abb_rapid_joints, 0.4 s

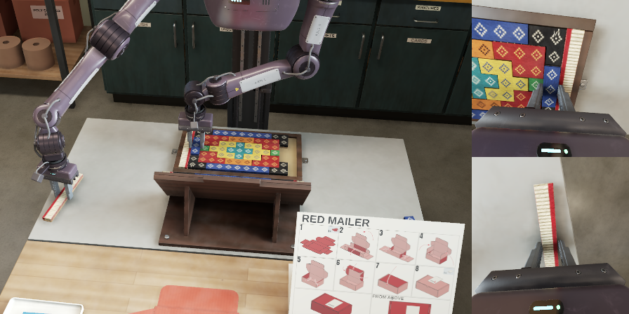R joints 41 36 -12 6 -45 -37 26, 450 -555 3, 0 0 -100, -18 -98 0, 33. L joints 4 -6 -73 72 -11 -79 84, 190 -168 27, 0 0 -100, 0 -100 0, 29. Torso joints 930. Base. Camera 1619 49 1204, -76 -4 -65, -8 100 2
T_ROB_R: MoveAbsJ [40.8,35.9,-12.0,5.6,-45.1,-37.0,26.4], vmax, fine, tool0;
T_ROB_R: g_MoveTo 32.9;
T_ROB_L: MoveAbsJ [4.1,-6.5,-73.1,72.0,-10.5,-79.0,83.7], vmax, fine, tool0;
T_ROB_L: g_MoveTo 29.0;
Set_torso [930.2];
Set_base [0.0,0.0,0.0];

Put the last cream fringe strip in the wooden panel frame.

T_ROB_R: MoveAbsJ [41.0,36.0,-12.0,5.8,-45.3,-37.2,26.5], vmax, fine, tool0;
T_ROB_R: g_MoveTo 24.9;
T_ROB_L: MoveAbsJ [4.1,-6.5,-73.1,72.1,-10.5,-79.0,83.7], vmax, fine, tool0;
T_ROB_L: g_MoveTo 44.0;
Set_base [0.2,0.0,0.0];
